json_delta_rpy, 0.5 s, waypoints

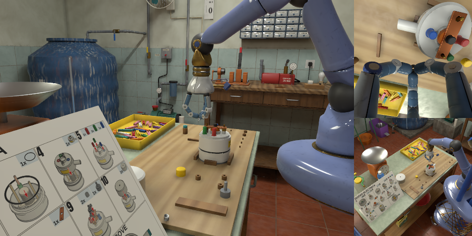R 479 162 140, 0 -1 -100, -10 99 -1, 6, tips 0 -11 132, 10 5 132, -10 6 132. Base. Camera -24 927 371, 60 -76 -25, -78 -62 1

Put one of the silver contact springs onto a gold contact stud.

{"arm": {"position": {"x": -48.2, "y": 30.5, "z": 11.6}, "rotation": {"roll": 0.1, "pitch": 0.5, "yaw": 8.1}, "grip": 0.00, "thumb": {"thumb_x": 0.0, "thumb_y": 1.7, "thumb_z": -2.2}, "index": {"index_x": -3.6, "index_y": -1.6, "index_z": -2.8}, "middle": {"middle_x": 3.5, "middle_y": -1.8, "middle_z": -3.1}}, "base": {"forward": 0.1, "left": -0.1, "turn_left": 0.0}}
